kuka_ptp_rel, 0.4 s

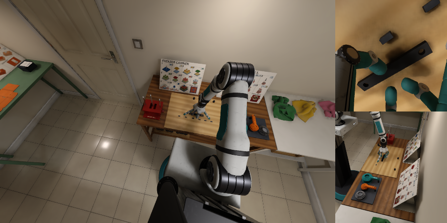R joints -11 58 103 0 18 4, 539 95 31, 0 0 -100, 99 13 0, 31, tips 0 -23 133, 112 -37 130, 14 19 133, -14 19 132, -111 -36 131. Torso joints 886. Base. Camera 4 208 963, 45 14 -88, 31 -95 0

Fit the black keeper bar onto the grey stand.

PTP_REL {A1 0.01, A2 2.29, A3 -1.34, A4 -0.02, A5 -0.95, A6 0.02}
GRIP(31.3)
